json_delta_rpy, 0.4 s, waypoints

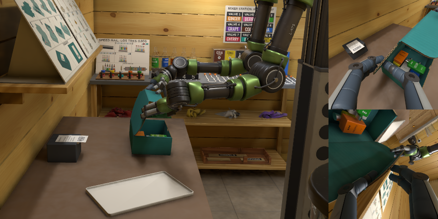R 592 -42 1020, 33 92 -22, -81 39 44, 25, tips 0 -21 144, 12 23 146, -12 19 145. L 614 179 983, 66 -58 -48, -72 -66 -19, 2, tips 0 6 144, 12 -6 146, -12 -19 146. Base. Camera 646 1706 1422, -6 -96 -27, -100 5 3

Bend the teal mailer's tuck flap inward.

{"right": {"position": {"x": 7.9, "y": -0.4, "z": 5.8}, "rotation": {"roll": 7.1, "pitch": 14.8, "yaw": -1.0}, "grip": 0.24, "thumb": {"thumb_x": 0.0, "thumb_y": -2.3, "thumb_z": 0.5}, "index": {"index_x": 0.0, "index_y": 0.6, "index_z": -0.1}, "middle": {"middle_x": 0.0, "middle_y": 2.7, "middle_z": 0.9}}, "left": {"position": {"x": 3.0, "y": -0.2, "z": -0.1}, "rotation": {"roll": 0.0, "pitch": 0.0, "yaw": 0.1}, "grip": 0.00, "thumb": {"thumb_x": 0.0, "thumb_y": -6.0, "thumb_z": -2.5}, "index": {"index_x": 0.0, "index_y": 5.4, "index_z": -2.4}, "middle": {"middle_x": 0.0, "middle_y": 7.9, "middle_z": -3.0}}}
